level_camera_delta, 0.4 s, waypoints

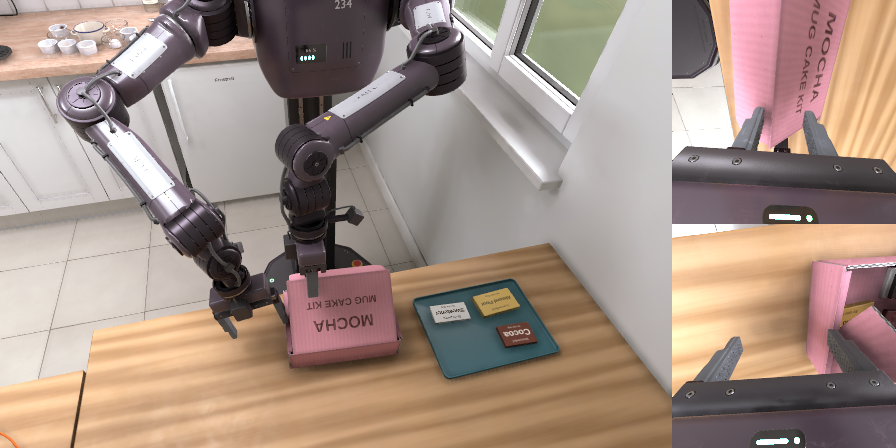R -148 780 448, 24 97 -8, 95 -22 20, 100. L -37 675 484, 2 99 -15, 17 -15 -97, 45. Base. Camera 849, 1 73 69, 100 -2 0

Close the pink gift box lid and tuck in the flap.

R499509502500500504499 L503491486505500501499 B500500500
